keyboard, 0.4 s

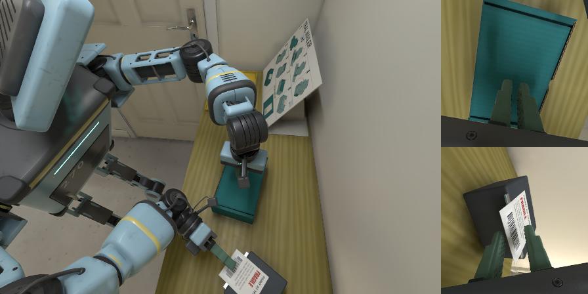R -11 586 33, 72 34 -60, 27 -94 -22, 26. L 34 534 257, -1 100 0, -95 -1 31, 9. Base. Camera 668, -5 83 55, 100 5 0

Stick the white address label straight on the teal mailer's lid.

R> x26 L> d13 r13 s10 x2
